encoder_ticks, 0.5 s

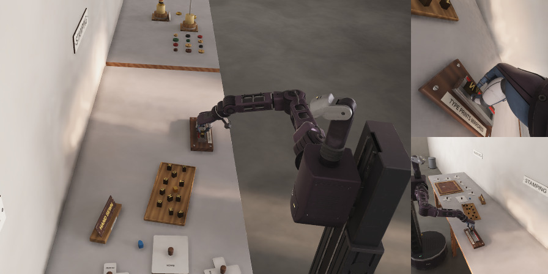R joints 116 90 -130 90 73 -36 -4, 455 -534 842, 6 -32 -95, 99 13 2, 6, tips 13 26 104, 13 53 105, 6 38 54, -8 35 48, -18 34 44. Torso joints 575. Base. Camera 427 1104 1983, 1 -81 -58, -99 -7 9
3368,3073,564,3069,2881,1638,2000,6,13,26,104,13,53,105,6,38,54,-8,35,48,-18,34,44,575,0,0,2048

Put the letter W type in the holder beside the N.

3362,3072,561,3072,2873,1647,2010,0,13,32,102,14,46,104,6,38,54,-9,34,49,-17,34,44,575,0,0,2048
